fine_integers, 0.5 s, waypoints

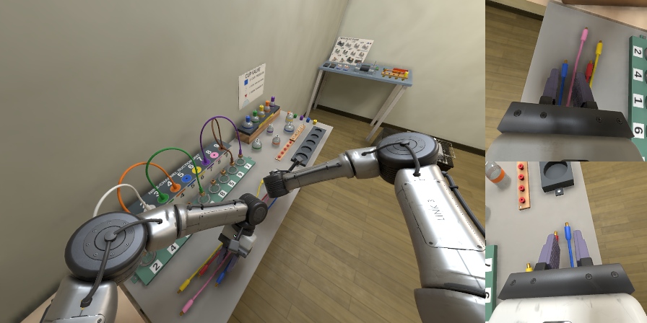R 535 -394 58, 38 -71 -60, -88 -47 0, 27. L 355 -41 59, -43 68 -60, 84 54 1, 27. Base. Camera 232 -34 611, 62 -30 -73, -43 -90 0
53471,-39381,5768,21056,-12745,10570,2670,35522,-4144,5858,-10791,-19950,-5557,2670,0,0,0

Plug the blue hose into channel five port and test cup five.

53583,-39945,5403,20958,-12673,10668,2670,35267,-3939,5614,-10859,-19773,-5567,2670,7,-3,-3
